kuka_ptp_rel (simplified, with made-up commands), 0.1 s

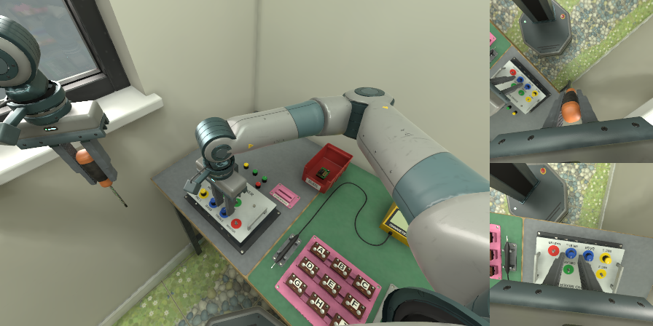R joints 77 21 -90 121 -103 92 -25, 452 -24 77, 0 0 -100, 82 57 0, 34. L joints 113 49 -103 126 -75 85 -103, 477 227 255, 1 0 -100, -3 100 0, 29. Torso joints 706. Base. Head -12 49. Camera 132 -14 628, 64 -14 -75, -21 -98 0

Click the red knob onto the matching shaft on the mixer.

R: PTP_REL {A1 0.25, A2 2.23, A3 0.27, A4 -0.84, A5 0.32, A6 -0.40, A7 -3.05}
L: GRIP(0.0)
